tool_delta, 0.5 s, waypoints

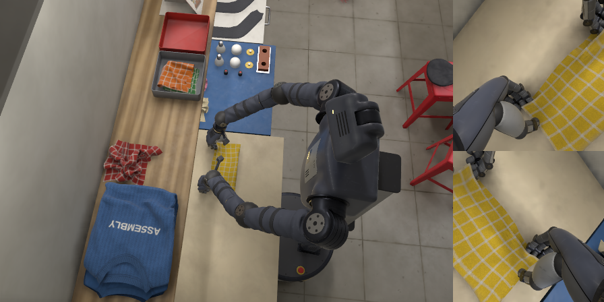R -6 1760 786, 41 91 2, -88 40 -24, 26, tips 15 26 124, 21 67 125, 3 68 126, -12 68 122, -28 70 109. L -39 1761 570, 41 91 -7, 85 -40 -34, 27, tips 15 -26 124, 21 -68 125, 4 -69 125, -12 -68 122, -27 -70 109. Base. Camera 1784, 1 92 39, 100 -1 0

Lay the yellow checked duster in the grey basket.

R495499474488500499505t500497500i500503500m500502500r500503500l500502500 L496500474512500501503t500502500i500498500m500498501r500497500l500498500
